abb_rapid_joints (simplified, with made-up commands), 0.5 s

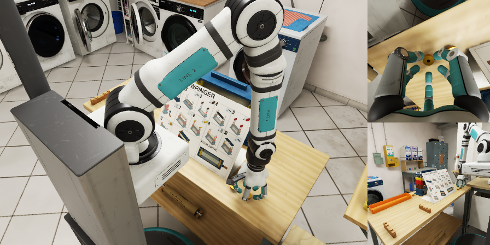R joints 39 45 126 1 9 -54, 351 -239 40, 0 0 -100, 97 24 0, 44, tips 0 -30 146, 28 -9 146, 18 24 146, -17 24 146, -29 -10 147. Torso joints 817. Base. Camera -221 -429 879, 56 50 -67, 66 -75 -1
MoveAbsJ [39.5,45.1,126.3,0.8,8.7,-54.4], v10, fine, tool0;
g_MoveTo 43.6;
Set_thumb [0.0,-29.7,146.2];
Set_index [28.0,-9.5,146.4];
Set_middle [17.7,24.4,146.2];
Set_ring [-17.2,24.0,146.2];
Set_little [-28.8,-9.5,146.8];
Set_torso [816.9];
Set_base [0.0,0.0,0.0];

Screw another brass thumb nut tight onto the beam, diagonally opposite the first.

MoveAbsJ [39.3,48.8,124.8,-1.8,6.2,-52.2], v50, fine, tool0;
g_MoveTo 43.9;
Set_thumb [0.0,-30.2,146.3];
Set_index [27.8,-9.9,146.5];
Set_middle [17.6,24.4,146.1];
Set_ring [-17.2,23.8,146.2];
Set_little [-28.6,-9.5,146.8];
Set_base [-0.1,0.0,0.0];
